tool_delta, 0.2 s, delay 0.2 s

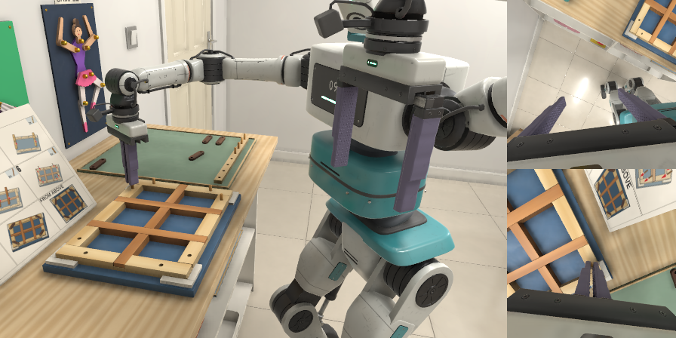R -311 470 951, 0 100 0, -70 0 72, 7. L 163 224 479, 0 100 0, -38 0 92, 128. Base. Camera 537, 1 41 91, 100 -3 0

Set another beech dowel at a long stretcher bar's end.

R499501510500500500515 L500500500 B500500500
